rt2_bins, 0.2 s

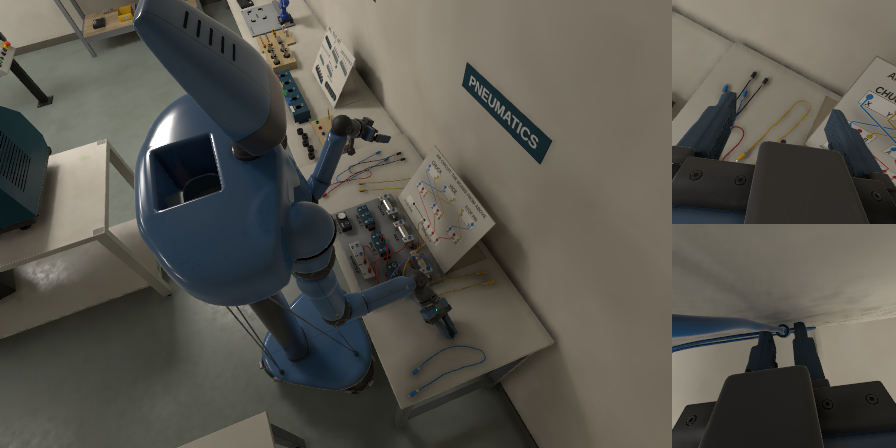R 459 -360 818, 24 -78 -57, 96 29 0, 21. L 504 371 1137, 72 26 -64, 34 -94 0, 94. Base. Camera 58 -660 2134, 12 56 -82, 94 -34 -10

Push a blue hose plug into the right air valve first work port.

0 128 128 128 128 128 128 254 128 128 128 128 128 128 0 128 128 128
